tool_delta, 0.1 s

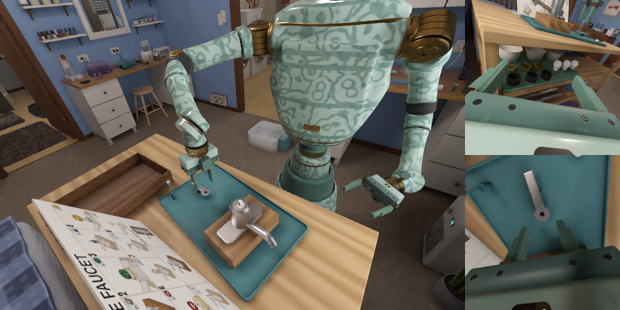R -134 482 491, -1 100 -4, 78 3 62, 47. L 390 593 468, -94 7 -33, -34 -6 94, 110. Base. Camera 567, -5 61 79, 100 8 0

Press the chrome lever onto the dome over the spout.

R507499517497503510500 L500500500
